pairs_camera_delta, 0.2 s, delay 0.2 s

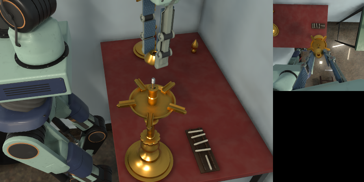R 37 -81 530, 0 70 72, 45 64 -63, 41. Base. Camera 1466, 0 -70 -71

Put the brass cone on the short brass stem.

position x=+0 y=+37 z=+38 grip=-15 | base forward=+0 left=+0 turn_left=+0.0
